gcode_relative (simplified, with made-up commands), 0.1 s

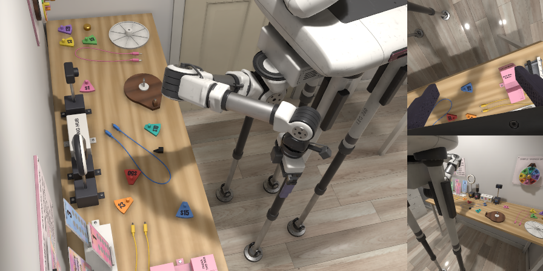R 406 307 358, 4 1 -100, 39 92 3, 110. Camera 1020 737 1408, -37 -48 -79, -87 48 11

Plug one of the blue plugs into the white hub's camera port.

G91 G1 X7.4 Y-11.2 Z0.0 A0.0 B0.0 C-1.5 S110.0
